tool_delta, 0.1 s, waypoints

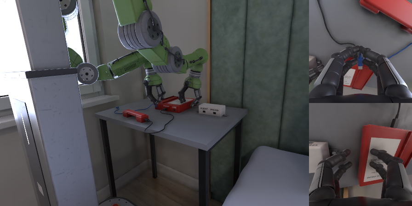R 177 239 970, -21 97 15, -80 -26 55, 47, tips 19 -31 147, 18 32 146, -18 32 147, -18 -31 147. L -4 211 926, 9 99 9, -89 4 46, 0, tips 18 1 147, 18 -8 148, -18 -12 146, -18 12 146. Base. Camera 1007, -2 23 97, 100 7 0

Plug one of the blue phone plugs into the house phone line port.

R502498507503501501499t500499500i500498502m500498501r500500500 L508467501499509512501t500469477i500545464m500541471r500460472 B500500500
